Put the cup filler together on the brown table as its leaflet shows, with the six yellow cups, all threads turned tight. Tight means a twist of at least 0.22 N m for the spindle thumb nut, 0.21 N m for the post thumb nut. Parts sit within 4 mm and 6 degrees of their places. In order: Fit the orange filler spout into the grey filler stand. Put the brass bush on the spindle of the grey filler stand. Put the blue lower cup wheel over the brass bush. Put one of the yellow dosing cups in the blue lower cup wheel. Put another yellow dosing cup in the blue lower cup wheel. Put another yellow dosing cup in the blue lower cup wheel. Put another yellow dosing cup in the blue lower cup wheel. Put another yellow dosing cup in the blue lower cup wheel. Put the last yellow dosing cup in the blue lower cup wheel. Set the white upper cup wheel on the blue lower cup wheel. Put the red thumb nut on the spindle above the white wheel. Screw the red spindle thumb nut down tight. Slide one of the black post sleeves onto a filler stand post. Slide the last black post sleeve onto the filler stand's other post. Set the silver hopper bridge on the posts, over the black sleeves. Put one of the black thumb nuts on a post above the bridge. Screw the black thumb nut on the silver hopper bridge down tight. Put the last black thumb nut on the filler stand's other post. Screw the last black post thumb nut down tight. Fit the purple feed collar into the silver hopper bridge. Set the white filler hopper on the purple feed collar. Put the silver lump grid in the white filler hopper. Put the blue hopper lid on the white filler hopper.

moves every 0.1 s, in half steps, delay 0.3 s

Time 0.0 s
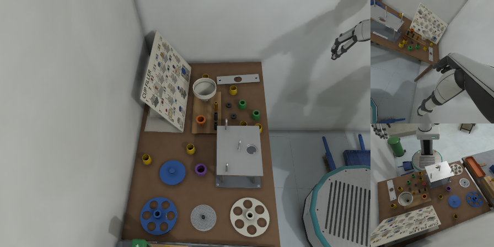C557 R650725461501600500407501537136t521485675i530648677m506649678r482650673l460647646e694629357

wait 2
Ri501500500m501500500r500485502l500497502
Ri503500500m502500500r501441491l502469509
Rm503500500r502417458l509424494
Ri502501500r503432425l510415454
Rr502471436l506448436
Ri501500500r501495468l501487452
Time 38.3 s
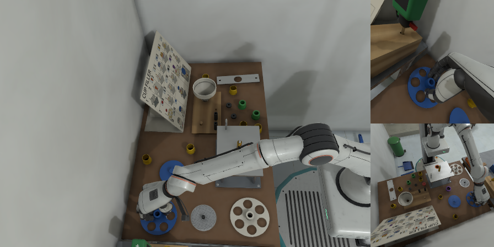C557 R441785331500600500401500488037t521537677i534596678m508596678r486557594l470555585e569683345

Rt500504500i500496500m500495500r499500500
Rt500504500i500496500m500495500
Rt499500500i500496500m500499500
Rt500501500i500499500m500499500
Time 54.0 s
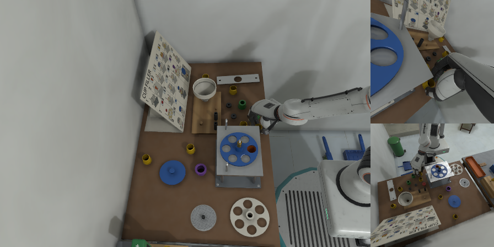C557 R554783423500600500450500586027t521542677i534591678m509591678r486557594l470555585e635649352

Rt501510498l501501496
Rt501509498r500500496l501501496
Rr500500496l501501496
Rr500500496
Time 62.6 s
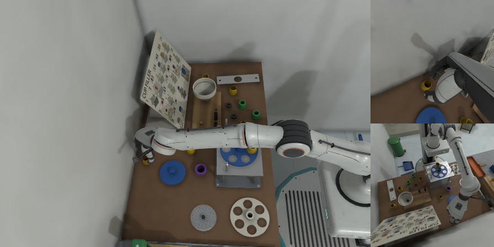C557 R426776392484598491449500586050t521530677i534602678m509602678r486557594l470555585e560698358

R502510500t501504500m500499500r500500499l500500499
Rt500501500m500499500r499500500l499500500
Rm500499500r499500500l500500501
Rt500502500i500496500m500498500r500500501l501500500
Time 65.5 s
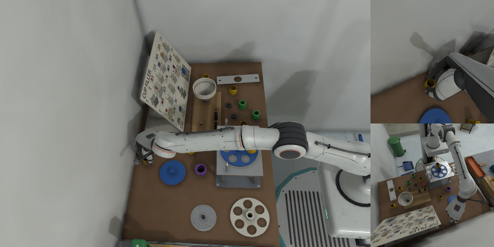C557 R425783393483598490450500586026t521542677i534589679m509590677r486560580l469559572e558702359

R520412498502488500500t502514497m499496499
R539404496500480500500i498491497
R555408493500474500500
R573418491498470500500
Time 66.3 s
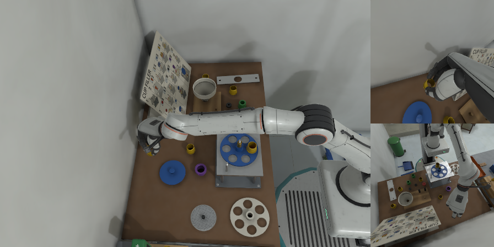C557 R437757391484598488434499575025t521543677i534589679m508590677r486561580l469559572e574678359

R598460488498462498500
R598464488498462498500
R598466486498462498500
R598468486498462498500
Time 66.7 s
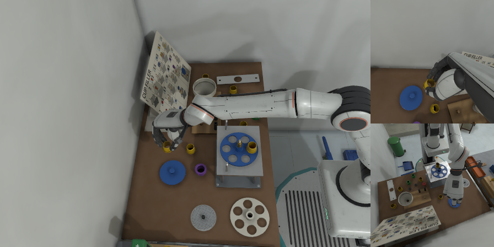C557 R457745387489598485416499555025t521543677i534589679m508590677r486561580l469559572e594662359

R598472486498462498500
R600476486498462496500
R602478484496462496500
R604480484496462496500
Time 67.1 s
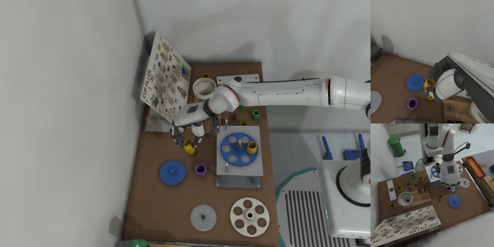C557 R479738383493598483404498529025t521543677i534589679m508590677r486561580l469559572e612654358

R604486484498462496500
R606494484498462496500
R608504483498464496500
R598524484496468496500
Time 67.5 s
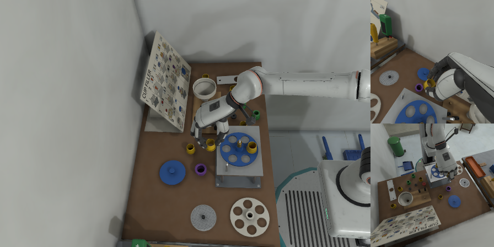C557 R498734380498598482400498505025t521543677i534589679m508590677r486561580l469559572e627650354

R582546488496470496500
R557558494498476496500
R530554497499488494500
R512540497
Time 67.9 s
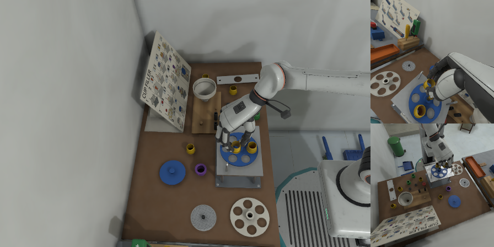C557 R524735375503598482403498476025t521543677i534589679m508590677r486561580l469559572e639649349

hold
R502504500
hold
hold
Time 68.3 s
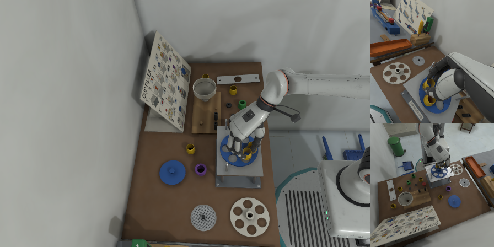C557 R532745374506598482406500465025t521543677i534589679m508590677r486561580l469559572e638649350

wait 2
R500502498
R500508496500498502500
R500510496
R500510500
R498508500
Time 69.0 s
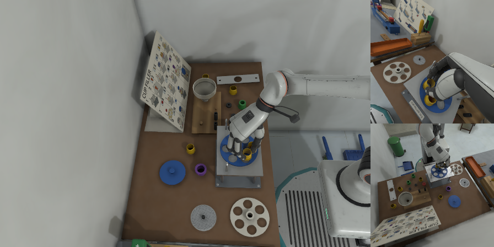C557 R532747374507598482406501465025t521543677i534589679m508590677r486561580l469559572e637649350

R498508500
R500506500
R502504500
R504504500
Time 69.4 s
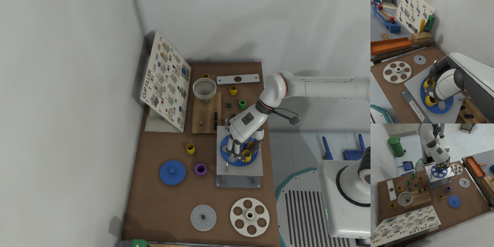C557 R531749374507598482407500464025t521543677i534589679m508590677r486561580l469559572e637649350

R504506502
hold
R502502500
hold
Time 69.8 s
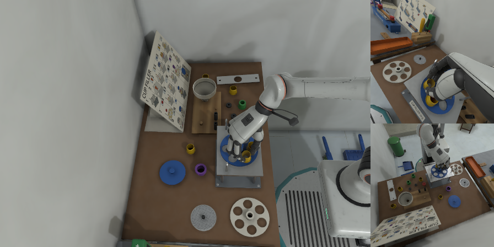C557 R532750374507598482407500464025t521543677i534589679m508590677r486561580l469559572e636649351

hold
Rt501510498i499494499m500497499
Rt500503500i500498500m500499500
R502502500498502500500t500499500i500501500m500501500
Rt500499500m500501500
Rt500498500i500502500m500502500
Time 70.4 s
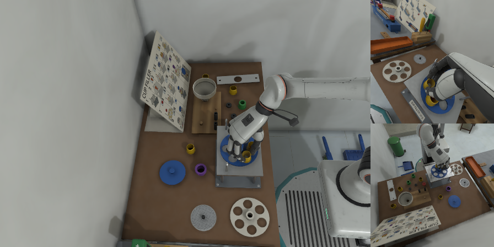C557 R532751374507598482407500464025t521543677i534589679m508590677r486561579l469559572e636649351

Rt500498500i500502500m500503500
Rt500496499i500506499m500505500r500499502l500499502
Rt501497499i499505499r500496506l501497504
Ri500503499m500501500r500494509l501497508
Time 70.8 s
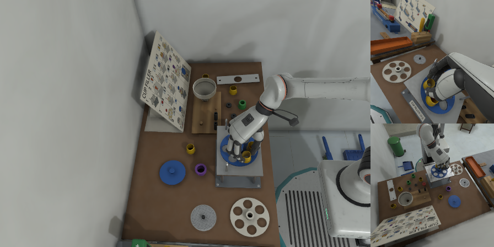C557 R532751374506598482406499465029t521540677i534591679m508592678r486561579l469559572e636649351

Rt501500500r500498512l501499505
R502498500t500497500i500503500m501503500r500500511l500500503
R502480500t500494500i500506500m501507500r500500510l500500502
R501456506r499501509l500500502
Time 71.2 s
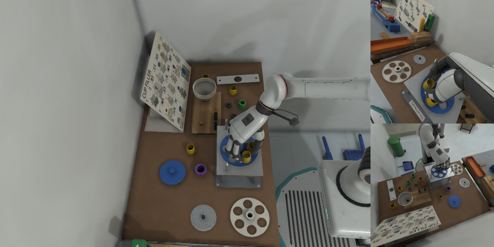C557 R532750374506598482406499465038t521537677i534596678m508596678r486558583l469557575e637649351

R501432526500502500500i500503500m500503500r500501501l501500502
R503424549502504500500r500500498l501500502
R503440575502506500500r500500497l500500502
R503464595502508498500r500500497
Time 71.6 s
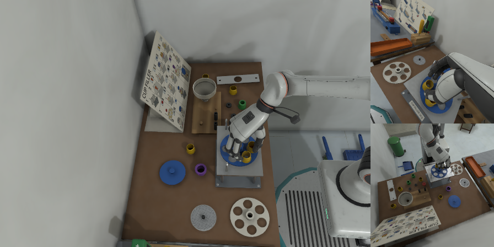C557 R532746374506598482406499465048t521532677i534601678m509602678r486556598l469556581e638649350

R504488605504510498500l500499502
R504500607506512499500l501499501
R504510607506512499500
R504516605506512501500
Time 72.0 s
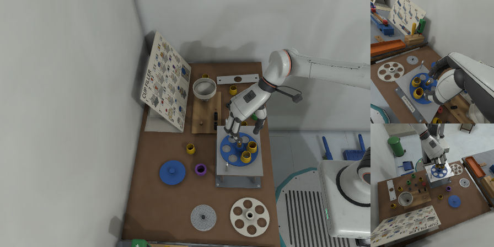C557 R532733389505598483405499469049t521531676i534602678m509602678r486557596l469556583e636649351

R506522605506512501500
R506524603508512501500
R504526603508512501500
R504528601508512501500
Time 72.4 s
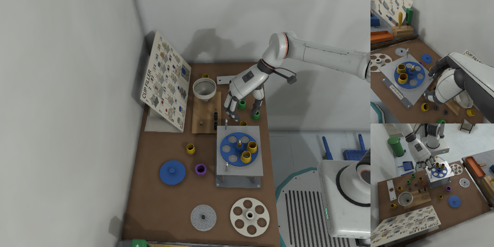C557 R533735413504599485402500478050t521531676i534602678m509602678r486557594l470555584e629650360

R504532601508512501500
R504534601510514501500
R504536601510514501500
R504538599508512501500
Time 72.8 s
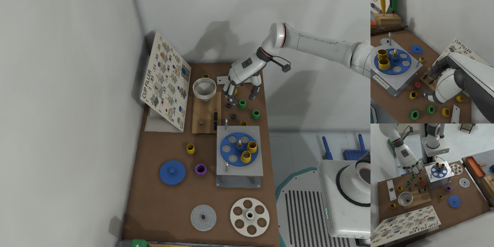C557 R534740435502599489401501487050t521531676i534602678m509602678r486557594l470555584e623653371

R504542597508512501500
R505546595508512501500
R503550589508512503500
R504560585508512503500
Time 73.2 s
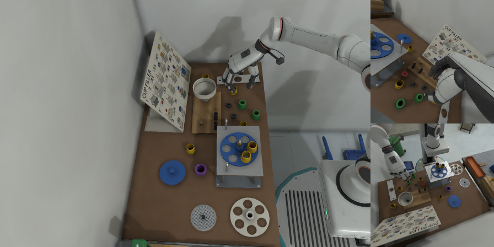C557 R535747454502600492400501495050t521531676i534602678m509602678r486557594l470555584e618658383

R503570567508510501500
R501574550508508501500
R501564526
R501546510504502502500
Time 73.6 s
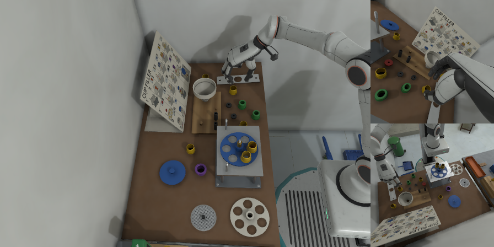C557 R536760477501600496400501504050t521531676i534602678m509602678r486557594l470555584e614666396

R500522500
R500506498
hold
hold
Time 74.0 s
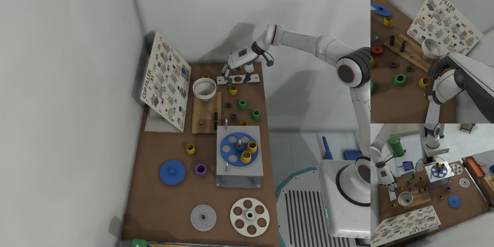C557 R536773485500600498400501508050t521531676i534602678m509602678r486557594l470555584e612672402

hold
hold
hold
R500498498
hold
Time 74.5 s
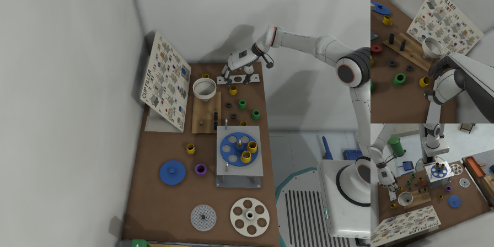C557 R536775485500600499400500508050t521531676i534602678m509602678r486557594l470555584e612672402

hold
R491504493502500500500
R479512488
R481524488
R489534493502500500500t500502500i500498500m500497500
R496534498t500505500i500496500m500495500
R498524498i500496500
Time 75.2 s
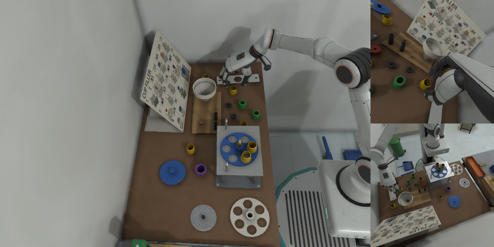C557 R533777483500600499400500508050t521531676i534602678m509602678r486557594l470555584e611672402

R500510498i500499500m500499500r500500499
Ri500499500m500499500
Rt500502500i500499500m500498500
R502498498t500506499i499496500m500496499r500501496l500501497
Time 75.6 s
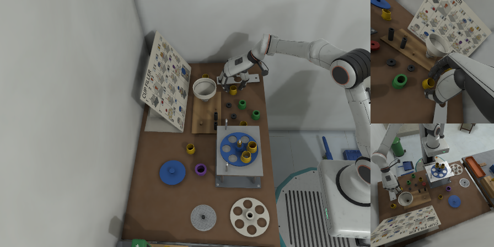C557 R532783483500600500400500508041t521536676i534598678m509598678r486557594l470555584e609674404

Rt500504500i500496500m500496500r500501500l500500501
Rt500503500i500496500m500496500r500500501l500500501
Rt500502501i500496500m500496501
Rt500503500i500496500m500496500
